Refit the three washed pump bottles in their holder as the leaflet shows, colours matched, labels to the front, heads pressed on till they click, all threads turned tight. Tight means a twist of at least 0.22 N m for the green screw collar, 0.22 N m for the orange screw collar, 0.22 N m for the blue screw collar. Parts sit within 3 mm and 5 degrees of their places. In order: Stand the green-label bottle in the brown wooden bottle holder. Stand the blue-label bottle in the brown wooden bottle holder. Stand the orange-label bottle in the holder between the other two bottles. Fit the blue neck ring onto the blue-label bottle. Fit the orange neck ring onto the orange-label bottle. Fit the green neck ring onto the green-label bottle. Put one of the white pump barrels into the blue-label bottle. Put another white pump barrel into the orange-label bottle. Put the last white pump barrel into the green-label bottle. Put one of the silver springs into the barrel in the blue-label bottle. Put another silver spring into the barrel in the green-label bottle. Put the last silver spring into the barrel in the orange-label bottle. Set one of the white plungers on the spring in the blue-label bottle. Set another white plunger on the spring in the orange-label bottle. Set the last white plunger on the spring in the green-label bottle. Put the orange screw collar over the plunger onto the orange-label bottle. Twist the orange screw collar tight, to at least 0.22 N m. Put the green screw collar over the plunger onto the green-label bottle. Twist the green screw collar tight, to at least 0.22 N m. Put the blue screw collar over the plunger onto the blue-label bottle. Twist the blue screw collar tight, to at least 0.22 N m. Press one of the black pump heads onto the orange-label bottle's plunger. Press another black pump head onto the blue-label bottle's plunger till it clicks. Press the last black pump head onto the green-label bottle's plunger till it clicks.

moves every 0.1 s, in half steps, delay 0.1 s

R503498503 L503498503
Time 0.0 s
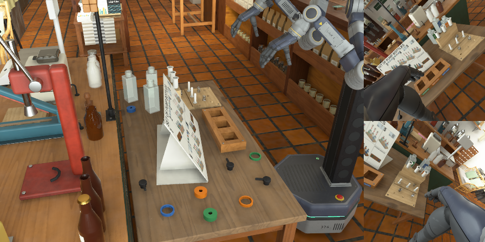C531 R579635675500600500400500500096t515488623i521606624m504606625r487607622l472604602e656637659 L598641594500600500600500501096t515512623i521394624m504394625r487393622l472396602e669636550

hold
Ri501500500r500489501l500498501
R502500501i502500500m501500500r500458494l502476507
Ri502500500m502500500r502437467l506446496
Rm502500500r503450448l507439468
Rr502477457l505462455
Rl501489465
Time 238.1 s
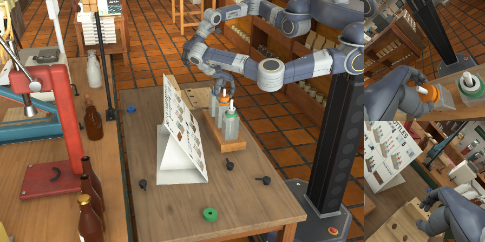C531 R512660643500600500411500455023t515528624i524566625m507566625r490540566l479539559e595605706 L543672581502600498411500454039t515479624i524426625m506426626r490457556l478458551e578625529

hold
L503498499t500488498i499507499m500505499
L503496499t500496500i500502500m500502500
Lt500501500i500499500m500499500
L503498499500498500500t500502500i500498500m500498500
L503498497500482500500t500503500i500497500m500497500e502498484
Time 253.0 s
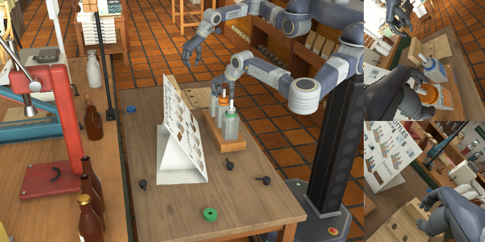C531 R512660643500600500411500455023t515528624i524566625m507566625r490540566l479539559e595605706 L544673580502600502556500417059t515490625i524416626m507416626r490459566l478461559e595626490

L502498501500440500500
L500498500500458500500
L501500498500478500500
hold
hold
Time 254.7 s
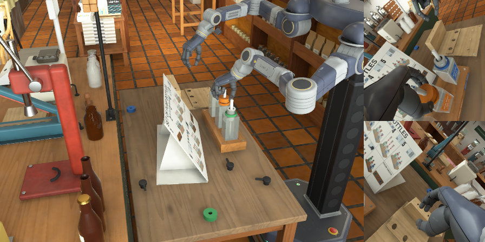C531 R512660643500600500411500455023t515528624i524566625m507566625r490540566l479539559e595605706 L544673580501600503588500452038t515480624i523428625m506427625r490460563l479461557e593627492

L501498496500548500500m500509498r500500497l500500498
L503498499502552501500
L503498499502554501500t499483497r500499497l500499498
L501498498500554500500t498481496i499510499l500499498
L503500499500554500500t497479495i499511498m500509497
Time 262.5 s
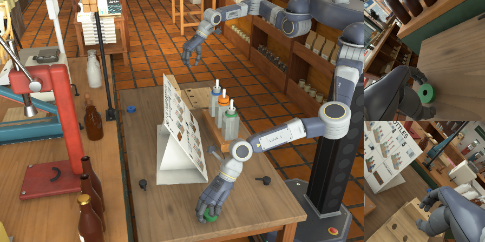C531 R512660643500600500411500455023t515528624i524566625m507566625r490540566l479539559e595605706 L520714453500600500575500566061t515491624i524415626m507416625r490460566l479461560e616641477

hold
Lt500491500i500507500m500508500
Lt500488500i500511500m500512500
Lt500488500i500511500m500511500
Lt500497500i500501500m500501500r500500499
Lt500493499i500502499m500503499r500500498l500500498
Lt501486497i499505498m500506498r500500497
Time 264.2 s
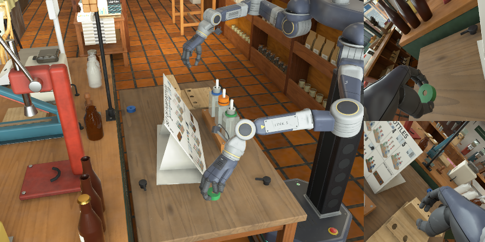C531 R512660643500600500411500455023t515528624i524566625m507566625r490540566l479539559e595605706 L524699467500600499579501562039t515480624i524427625m506426625r490460558l479460553e623636472

L532438607501510498500r500499499l500499499e500478494
L531438609501510498500r500499499e490478498
L531440609501510498500e480474501
L531438609501510498500e473474505
L531438609501510498500e464476511
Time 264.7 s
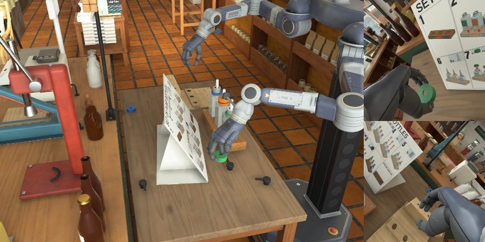C531 R512660643500600500411500455023t515528624i524566625m507566625r490540566l479539559e595605706 L531684493499600499583501555038t515480624i523427625m506426625r490458556l478458551e623629470

L529438608500510500500e456472516
L529438608500510500500e450470520
L531438609501510498500e443472528
L532438607501510498500e438470537
L530438606501510498500e436468543
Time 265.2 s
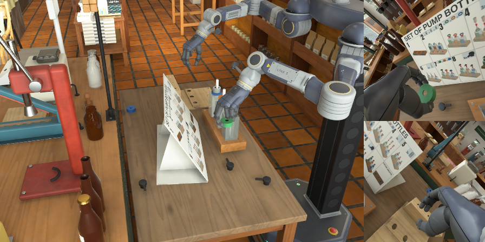C531 R512660643500600500411500455023t515528624i524566625m507566625r490540566l479539559e595605706 L540665526499600499589501546038t515480624i523427625m506426625r490458556l478458551e611621475

L529442602501510498500e435470551
L528446593500510500500e441470553
L523454576500508500500e453466547
L518466555500506500500e470454536
L513480534t500486498i500506499m500508498r500499499e484462522
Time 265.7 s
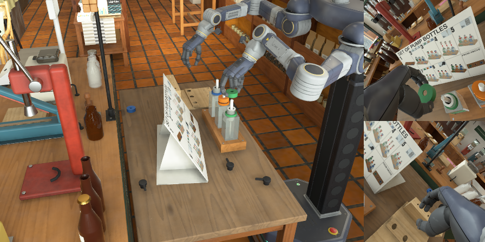C531 R512660643500600500411500455023t515528624i524566625m507566625r490540566l479539559e595605706 L547650552500600499592501538038t515480624i523427625m506426625r490458556l478458551e594612488

Lt500489498i500504499m500507498e495482509
L502496501
L501500496503500499500
hold
hold
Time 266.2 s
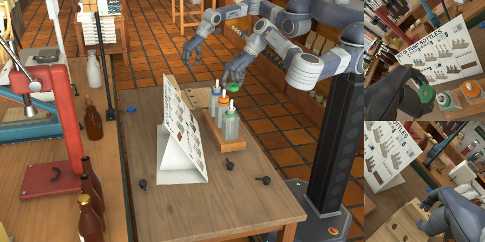C531 R512660643500600500411500455023t515528624i524566625m507566625r490540566l479539559e595605706 L549648557500600499593500537039t515480624i524427625m506426625r490457556l478458551e592606491

hold
hold
L503500497
hold
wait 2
L503516499496500499500
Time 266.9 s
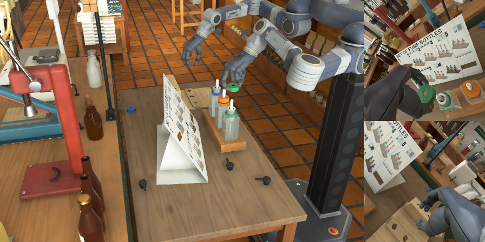C531 R512660643500600500411500455023t515528624i524566625m507566625r490540566l479539559e595605706 L549648557500600500593500537039t515480624i524427625m506426625r490457556l478458551e593607491

L500534500492500497500
L499546502494500498500
L502552501
L503544499e499516502
L503530497500500500500
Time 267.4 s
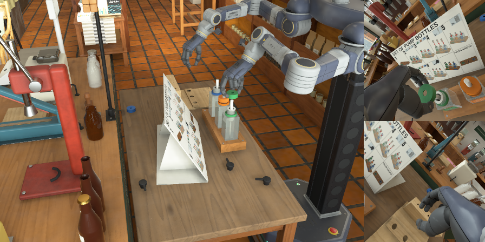C531 R512660643500600500411500455023t515528624i524566625m507566625r490540566l479539559e595605706 L548658557502600496593500537039t515480624i524427625m506426625r490457556l478458551e591611492

L503514497
hold
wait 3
L502500501
L502502501
L503504499
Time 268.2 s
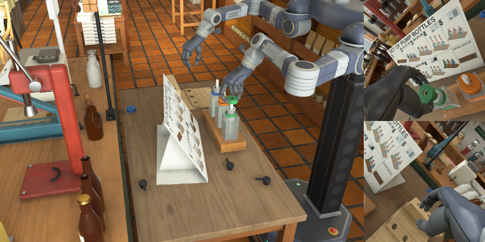C531 R512660643500600500411500455023t515528624i524566625m507566625r490540566l479539559e595605706 L548662557502600496593500537039t515480624i524427625m506426625r490457556l478458551e591612492

L503506497t501488498i499504500
L503510497
L503510499
L503510499
L503510499
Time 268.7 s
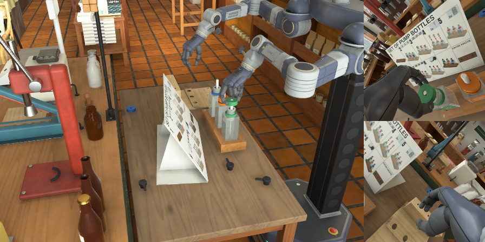C531 R512660643500600500411500455023t515528624i524566625m507566625r490540566l479539559e595605706 L548664557502600496593500537039t515480624i523427625m506426625r490457556l478458551e591614492

L503508499
L503508499
L503510499
L503510499
L503508499
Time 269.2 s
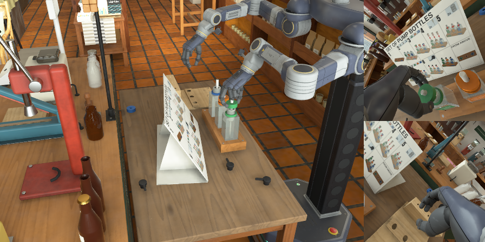C531 R512660643500600500411500455023t515528624i524566625m507566625r490540566l479539559e595605706 L548667557502600496593500537039t515480624i523427625m506426625r490457556l478458551e591615492

L503508499
L501510498
L501510498
L503508499
L503508499
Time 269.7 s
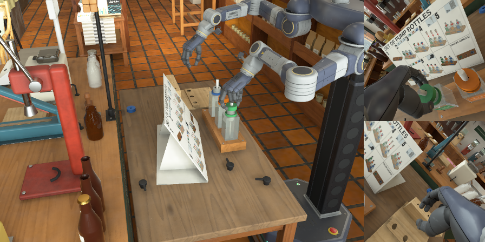C531 R512660643500600500411500455023t515528624i524566625m507566625r490540566l479539559e595605706 L548670557502600496593500537039t515480624i523427625m506426625r490457556l478458551e591617492

L503508499
L503506499
hold
Lt501487498m500508498
Lt501485497i499505499m500509497
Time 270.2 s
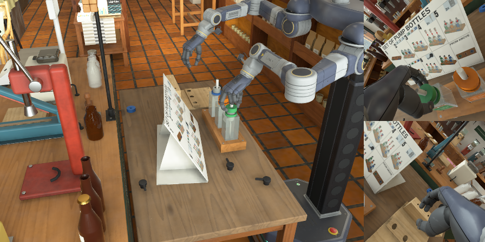C531 R512660643500600500411500455023t515528624i524566625m507566625r490540566l479539559e595605706 L548672557502600496593500537039t515480624i523427625m506426625r490457556l478458551e591618492

L503500499500502500500
L503500499500518500500t501484497i499506499e512494485
L503500499500538500500i500506499
L505500498500556500500e540492453
L505502498500570500500
L505502498502580501500t500483496m500509497e559496447
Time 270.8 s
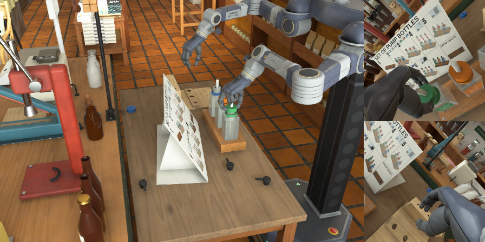C531 R512660643500600500411500455023t515528624i524566625m507566625r490540566l479539559e595605706 L548672557501600495599500511039t516480624i523427625m506427625r490457556l478458551e597617486

L504502499503584499500
L504502499501582498500e544486465
L504502499500576500500e532484475
L503500499502572501500
L503500499503572499500
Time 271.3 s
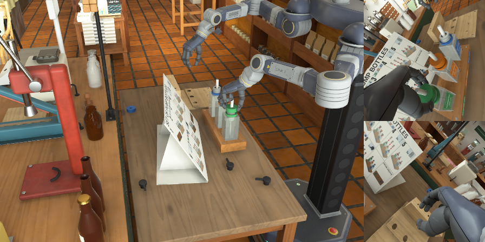C531 R512660643500600500411500455023t515528624i524566625m507566625r490540566l479539559e595605706 L549672557498600495580499440038t515480624i524427625m506426624r490457556l478458551e610613475

L503500499502574501500
L503500497500580500500
L503500499500586500500
L503500499500590500500e455526537
L503500499500590500500
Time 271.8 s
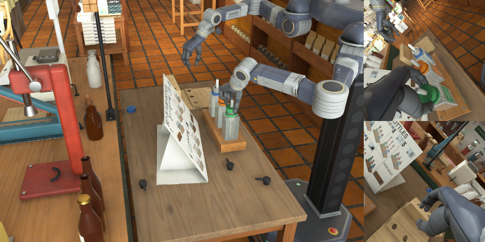C531 R512660643500600500411500455023t515528624i524566625m507566625r490540566l479539559e595605706 L549672556496600498528499404038t515480624i524427625m506426624r490457556l478458551e608623477

L503500499499588502500e441500553
L503500499502588501500
L501500498500588500500e440480566
L501500498499586502500
L501500498499580502500e453478566
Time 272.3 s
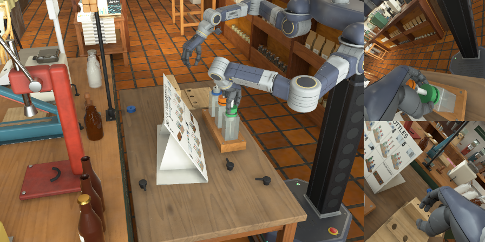C531 R512660643500600500411500455023t515528624i524566625m507566625r490540566l479539559e595605706 L549672556497600503440500420039t515480624i524427625m506426625r490457556l478458551e593623492

L502498501500572500500
L503500499498558499500
L501500498499540502500
L503498499499520502500t500485497i499505499m500509498
L503498497t499489498i499504499m500507498
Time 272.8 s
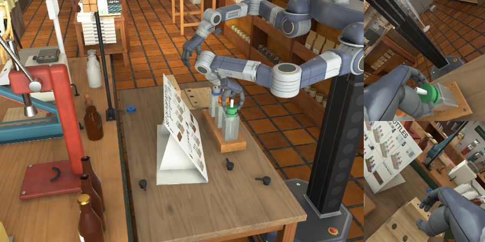C531 R512660643500600500411500455023t515528624i524566625m507566625r490540566l479539559e595605706 L548672556498600504405500469038t515480624i524427625m506426625r490457556l478458551e584620506

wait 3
Lt500493499i500502500m500504499
Lt500499500i500501500m500501500
L503496499t500501500i500499500m500499500
L503498499500496500500t500502500i500497500m500498500
L503498499500480500500t500503500i500496500m500496500e507500488
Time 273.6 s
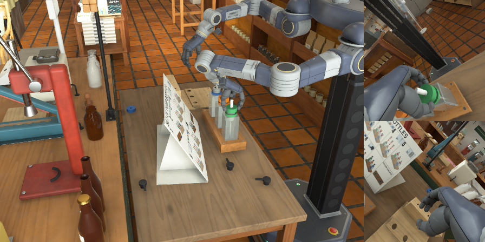C531 R512660643500600500411500455023t515528624i524566625m507566625r490540566l479539559e595605706 L548672556498600504404499471041t515482624i523426625m507425625r490457556l478458551e583619506

L505498498500460500500t500506500i500494500m500494500r500501501l500501501
L505500498500440500500t500507500i500493500m500493500r500501502e525510454
L504500499502424501500r500500505l501502505
L505500498502410501500r500501504l501501504e552514427
L504500499500400500500r500501507l501502504
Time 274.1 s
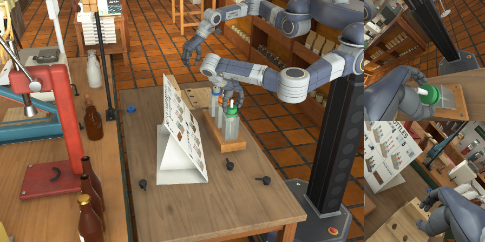C531 R512660643500600500411500455023t515528624i524566625m507566625r490540566l479539559e595605706 L548672556497600503426499433057t515489624i523417625m507417625r490458558l478460553e589621496

L504498499500396500500l500501504e569504427
L504498501502396501500r500501504l500500504
L502500501500402500500r500500502l500500502e559482449
L502498501500408500500e543446462
L502498501501418503500
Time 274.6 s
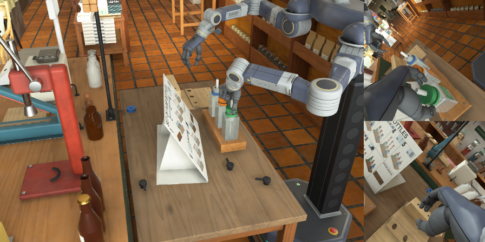C531 R512660643500600500411500455023t515528624i524566625m507566625r490540566l479539559e595605706 L549672556496600499513499401058t515490624i523417625m507417625r490460565l479461559e607621478

L502500501502430501500e513436494
L502498501500436500500
L502500501500438500500e492422516
L501500503500438500500
L502498501500438500500
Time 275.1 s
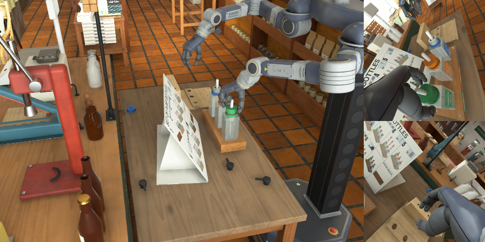C531 R512660643500600500411500455023t515528624i524566625m507566625r490540566l479539559e595605706 L549672556497600496568499427058t515490624i523417625m507417625r490460566l479461559e610600476

L502498501502436501500
L500498500500426500500e459500532
L498498499500412500500
L498498499499402502500e431506567
L498500499499398502500
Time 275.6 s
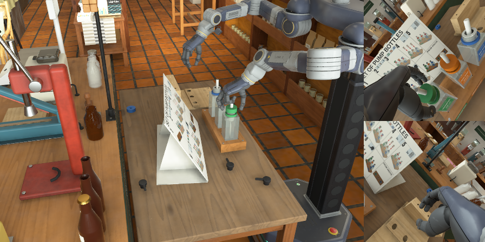C531 R512660643500600500411500455023t515528624i524566625m507566625r490540566l479539559e595605706 L549672557501600496600499492058t515490624i523417625m507417625r490460566l479461559e600597485

L500498500500404500500e437514579
L502498501498412499500
L503500499498428499500e463512561
L504500499500446500500
L503498497500468500500
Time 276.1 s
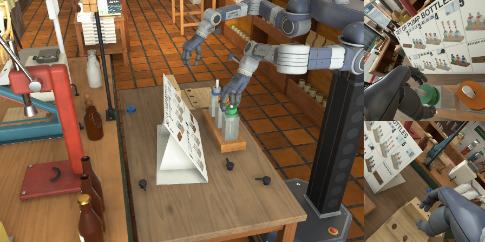C531 R512660643500600500411500455023t515528624i524566625m507566625r490540566l479539559e595605706 L548672557503600497576500565058t515490624i523417625m507417625r490460566l479461559e585601504

hold
hold
L504502499t500498500i500502500m500501500
L506502500t500489500i500510500m500510500
Lt500488500i500512500m500512500
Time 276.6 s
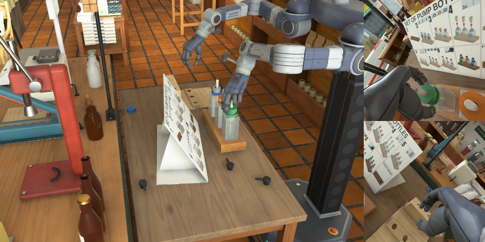C531 R512660643500600500411500455023t515528624i524566625m507566625r490540566l479539559e595606706 L548672557503600497562500578058t515490624i523417625m507417625r490460566l479461559e584602507

Lt500489500i500511500m500511500
L503500499t500497500i500501500m499500500
L503500499500502500500t500491498i500502499m500502499r500500498l500499498
L503500499501518498500t501484497i499505499m500505498r500500497l501500497
L503500497500540500500i499507499m500507498l501499497
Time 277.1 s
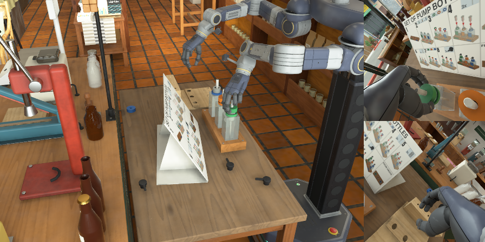C531 R512660643500600500411500455023t515528624i524566625m507566625r490540566l479539559e595606706 L548672557503600497562500578041t515481625i524426626m506425625r490460566l479461559e584602507

L503500497502560501500t500484497i499510499m500510498r500500497l501499497e527484454
L505500498500576500500i499511498r500500497
L505500498500586500500l500500498e550484431
L504500499502590501500r500500497l500500498
L503500499503590499500e563496431
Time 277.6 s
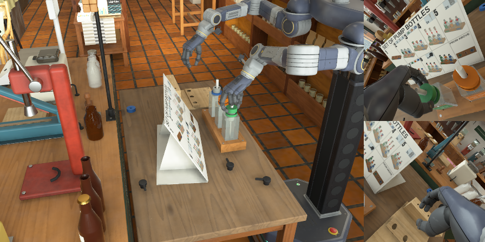C531 R512660643500600500411500455023t515528624i524566625m507566625r490540566l479539559e595605706 L549672557502600495596500529038t516479624i524427625m506426625r490460561l479460554e592598494

L503500497501588498500t500483496i499509498r500499497l500499498
L503502497500578500500e552488455
L503502497502566501500e538476477
L503500497503562499500r499499499l500499499e528492480
L501500496501560498500
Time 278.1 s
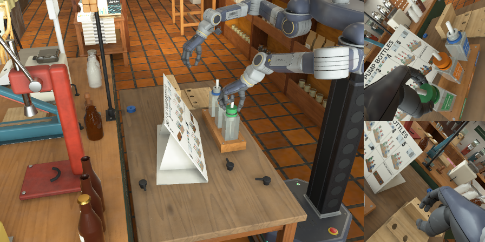C531 R512660643500600500411500455023t515528624i524566625m507566625r490540566l479539559e595606706 L549672556498600495589499454038t516480624i524427625m506426625r491459557l479459552e607594480

L501500498500558500500
L501500498500560500500r500499499e508572477
L501500498500566500500
L503500499502570501500
L503500499502578501500
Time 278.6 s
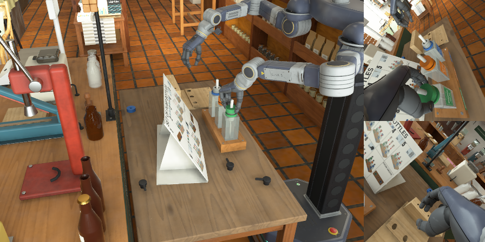C531 R512660643500600500411500455023t515528624i524566625m507566625r490540566l479539559e595605706 L548673556497600497549499413038t516480624i524427625m506426625r490457556l478458551e610608475

L503500499500586500500e459552532
L500500500500590500500
L500500500499592502500e440516555
L503500499499592502500
L501498498500592500500e436496572
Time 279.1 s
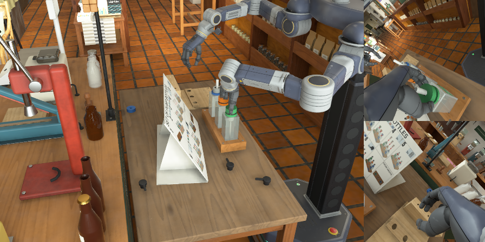C531 R512660643500600500411500455023t515528624i524566625m507566625r490540566l479539559e595605706 L548673556496600501471500404038t516480624i524427625m506426625r490457556l478458551e599620484

L500498500500590500500
L500500500497586501500e449484575
L502500501497574501500
L503498499497558501500
L501498496499538502500
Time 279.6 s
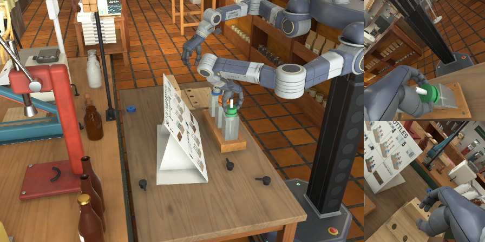C531 R512660643500600500411500455023t515528624i524566625m507566625r490540566l479539559e595605706 L548673556498600504414500449038t516480624i524427625m506426625r490457556l478458551e585618502

L501498496500518500500
hold
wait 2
Lt500491498i500505499m500505498
Lt500499500i500501500m500501500
L503496499t500501500i500499500m500499500
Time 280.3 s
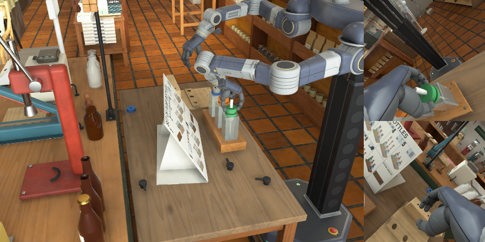C531 R512660643500600500411500455023t515528624i524566625m507566625r490540566l479539559e595605706 L548673556499600504404500471039t516480624i524427625m506426625r490457556l478458551e583618507

L503496499499496502500t500502500i500497500m500497500
L503498499500480500500t500503500i500496500m500496500e504494489
L503500497500460500500t500507500i500493500m500493500r500501502l500501501
L505498498500440500500t500508500i500492500m500493500r500501504l501502503
L505498498500424500500r500501503l501502506
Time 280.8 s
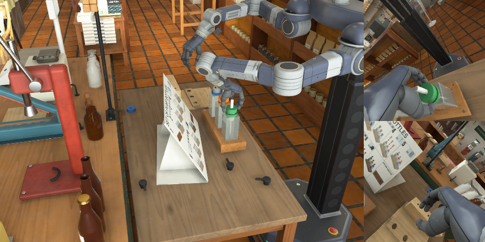C531 R512660643500600500411500455023t515528624i524566625m507566625r490540566l479539559e595606706 L548673556498600503413500451052t516486624i524420625m507420626r490458557l478459552e585617503

L503500497499410502500r500501506l500500504e555510424
L505500498501400503500l500500502
L505500498502396501500r500501505l500500502e569500425
L504498499502396501500r500500502
L504498499500402500500r500500502l500500502e559468449
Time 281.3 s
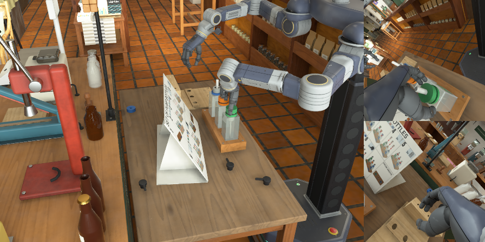C531 R512660643500600500411500455023t515528624i524566625m507566625r490540566l479539559e595605706 L548673556496600500475499403060t515491624i524416625m507416625r490460564l478460557e600620483

L504500501500408500500e541432468
L502500501500420500500
L502498501502434501500l501500501e513422500
L502498501502442501500
L504500499500444500500l501501501e493440521
